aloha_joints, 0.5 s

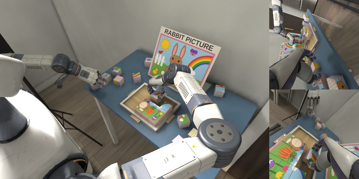R joints 88 27 -96 81 115 -55 -46, 569 -17 924, 0 -1 -100, 0 100 -1, 40, tips 16 19 125, 24 74 125, 6 74 125, -10 43 56, -22 41 51. L joints 117 92 -129 138 70 -38 -37, 425 277 942, 54 18 -82, -22 97 7, 54, tips 15 -12 124, 24 -81 125, 6 -81 125, -10 -40 66, -21 -39 60. Torso joints 670. Base. Camera 127 -376 1588, 44 52 -73, 69 -72 -10
[2.038, 1.601, -2.244, 2.414, 1.218, -0.661, -0.641, 0.56, 0.015, -0.012, 0.124, 0.024, -0.081, 0.125, 0.006, -0.081, 0.125, -0.010, -0.040, 0.066, -0.021, -0.039, 0.060, 1.541, 0.480, -1.678, 1.416, 2.011, -0.959, -0.802, 0.41, 0.016, 0.019, 0.125, 0.024, 0.074, 0.125, 0.006, 0.074, 0.125, -0.010, 0.043, 0.056, -0.022, 0.041, 0.051, 0.670, 0.000, 0.000, 0.000]

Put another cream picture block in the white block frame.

[1.965, 1.882, -2.151, 2.214, 2.017, -0.744, -1.865, 0.56, 0.014, -0.012, 0.124, 0.024, -0.082, 0.125, 0.006, -0.082, 0.125, -0.010, -0.040, 0.066, -0.021, -0.039, 0.060, 1.536, 0.480, -1.678, 1.415, 2.008, -0.955, -0.802, 0.26, 0.017, 0.038, 0.121, 0.023, 0.064, 0.123, 0.006, 0.065, 0.122, -0.011, 0.043, 0.056, -0.021, 0.041, 0.052, 0.671, 0.000, 0.000, 0.000]
